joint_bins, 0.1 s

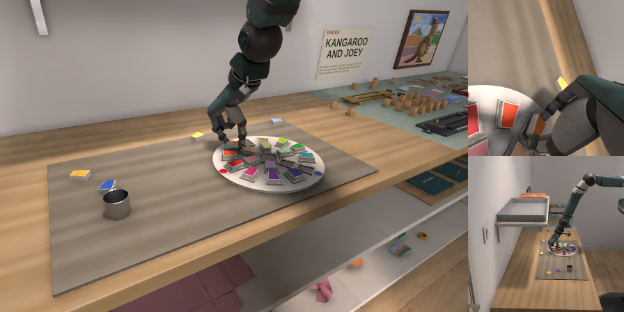R joints -4 75 82 -4 -28, 640 40 36, -9 -29 -95, 87 44 -22, 15, tips 15 26 125, 16 67 125, 6 44 67. Torso joints 860. Base. Camera 134 352 318, 74 -46 -48, -51 -86 4

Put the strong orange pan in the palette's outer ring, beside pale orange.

128 128 128 128 128 1 128 127 128 128 131 129 128 128 128 128 128 128 128
